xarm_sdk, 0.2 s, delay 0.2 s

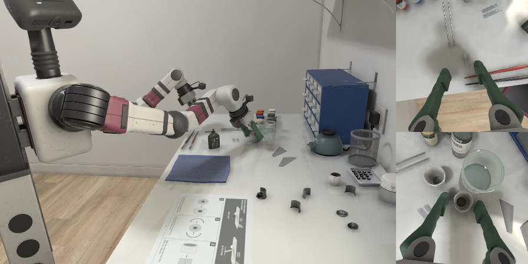R 698 -126 34, 55 0 -83, 0 -100 0, 54. L 627 118 69, 36 -33 -87, -67 -74 0, 50. Camera -71 -923 443, 51 79 -33, 83 -56 -6
right.set_servo_cartesian([697.9, -125.7, 33.6, -179.9, -33.6, -0.1])
right.set_gripper_position(456)
left.set_servo_cartesian([626.8, 118.0, 68.7, -179.9, -29.2, -42.4])
left.set_gripper_position(425)

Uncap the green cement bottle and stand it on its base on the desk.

right.set_servo_cartesian([702.1, -125.5, 23.1, -180.1, -34.3, 0.1])
right.set_gripper_position(312)
left.set_servo_cartesian([626.6, 118.0, 68.6, -179.9, -29.3, -42.3])
